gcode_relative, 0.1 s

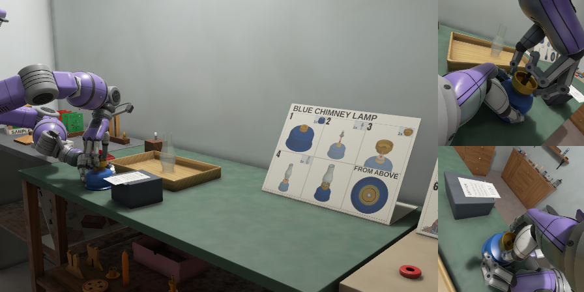R 547 -106 86, 0 0 -100, -52 -86 0, 45, tips 16 17 124, 24 76 125, 6 78 125, -10 40 65. L 544 -97 30, 27 -79 -55, -95 -33 0, 79, tips 15 1 125, 24 -93 125, 6 -93 126, -10 -43 56. Base. Camera 484 -1656 482, 28 93 -22, 96 -29 0

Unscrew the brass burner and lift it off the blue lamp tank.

T1 G91 G1 X0.4 Y0.5 Z0.4 A0.0 B0.0 C11.5 S29.1
T1 M100 (thumb) 0.1 1.1 -0.1
T1 M100 (index) -0.2 -1.0 0.0
T1 M100 (middle) 0.0 -0.9 0.1
T2 G91 G1 X0.0 Y0.0 Z0.0 A0.0 B0.0 C0.0 S64.3
